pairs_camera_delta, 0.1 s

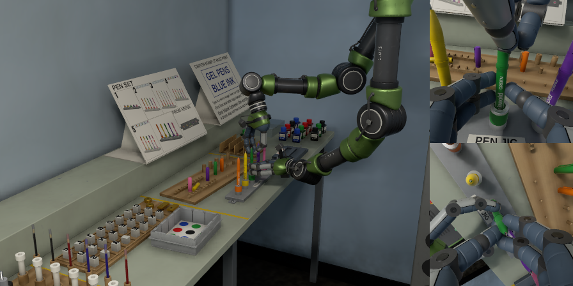R 139 25 1778, -13 89 43, -62 -41 67, 0, tips 0 -7 144, 12 10 148, -12 1 144. L 139 86 1795, -88 4 48, 45 -27 85, 7, tips 0 11 146, 12 -13 147, -12 -12 146. Base. Camera 1545, 0 -95 -30

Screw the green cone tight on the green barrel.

R: position x=+1 y=+0 z=-3 rotation rx=-8.9 ry=+34.6 rz=+6.7 thumb thumb_x=+0 thumb_y=+11 thumb_z=-5 index index_x=+0 index_y=-17 index_z=-8 middle middle_x=+0 middle_y=-4 middle_z=-2 | L: position x=+1 y=+0 z=+0 rotation rx=-0.1 ry=+0.0 rz=+0.0 grip=-7 thumb thumb_x=+0 thumb_y=-4 thumb_z=-1 index index_x=+0 index_y=+4 index_z=-1 middle middle_x=+0 middle_y=+3 middle_z=-1 | base forward=+0 left=+0 turn_left=+0.0
